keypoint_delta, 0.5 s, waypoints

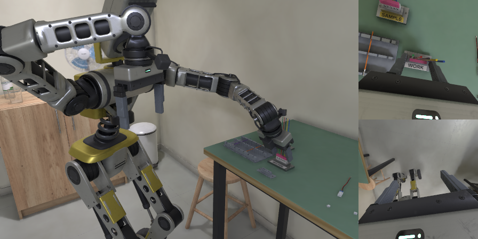R -91 221 627, 0 100 0, -57 0 -82, 110. L 357 490 924, 42 86 27, 53 1 -85, 58. Base. Camera 534, -1 35 94, 100 3 0

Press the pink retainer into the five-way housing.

R500499500499501500499501500 L479478486500500500500500500 B500500500
